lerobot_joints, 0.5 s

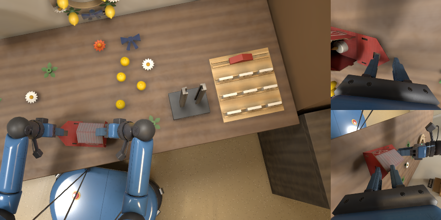R joints -2 -3 109 49 -104 7, 393 -44 101, -9 73 -68, -9 68 73, 27. L joints -2 -12 115 14 -98 11, 371 156 23, 6 -23 -97, -12 96 -24, 40. Torso joints 646. Base. Camera 313 -299 1410, 15 3 -99, 16 -99 -1
{"right_j1.pos": -1.6, "right_j2.pos": -3.3, "right_j3.pos": 108.5, "right_j4.pos": 48.8, "right_j5.pos": -104.0, "right_j6.pos": 7.4, "right_grip.pos": 28, "left_j1.pos": -1.5, "left_j2.pos": -12.3, "left_j3.pos": 114.6, "left_j4.pos": 13.6, "left_j5.pos": -98.1, "left_j6.pos": 11.3, "left_grip.pos": 43, "t1.pos": 646.1, "forward.pos": 0.0, "left.pos": 0.0, "turn_left.pos": 0.0}

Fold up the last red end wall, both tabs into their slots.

{"right_j1.pos": -1.2, "right_j2.pos": -3.1, "right_j3.pos": 107.9, "right_j4.pos": 48.9, "right_j5.pos": -104.2, "right_j6.pos": 7.1, "right_grip.pos": 27, "left_j1.pos": -1.4, "left_j2.pos": -12.4, "left_j3.pos": 113.7, "left_j4.pos": 13.7, "left_j5.pos": -97.2, "left_j6.pos": 10.8, "left_grip.pos": 43, "t1.pos": 645.8, "forward.pos": 0.1, "left.pos": -0.1, "turn_left.pos": 0.0}
